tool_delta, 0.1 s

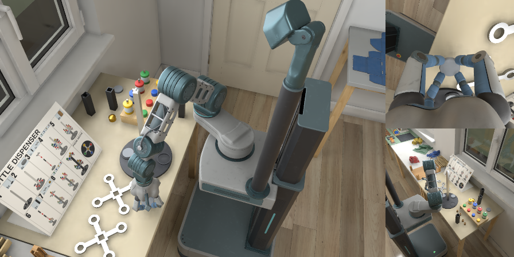R -149 1232 613, -1 100 0, -83 0 55, 40, tips 0 -29 156, 29 0 156, 0 31 157, -30 0 156. Base. Camera 1281, 2 78 62, 100 -2 0

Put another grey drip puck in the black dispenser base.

R444504493500499514485t500517493i476500488m500474488r524500489 B500500500
